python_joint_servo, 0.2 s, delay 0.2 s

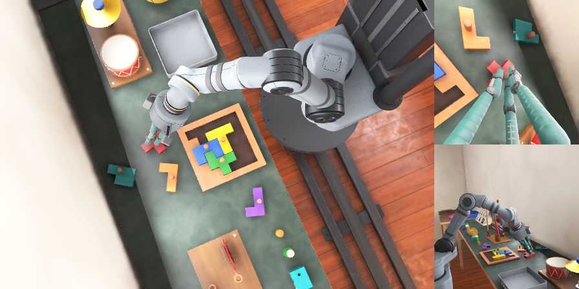R joints -52 75 25 95 18 44 22, 647 10 41, 50 11 -86, 83 21 51, 16. Torso joints 507. Camera 555 321 1338, -6 -17 -98, -92 40 -1
arm.servo_j([-0.899, 1.305, 0.433, 1.658, 0.309, 0.775, 0.381])
arm.gripper.move(0.016)
torso.move(0.507)

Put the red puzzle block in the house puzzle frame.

arm.servo_j([-0.859, 1.258, 0.327, 1.615, 0.179, 0.921, 0.471])
arm.gripper.move(0.000)
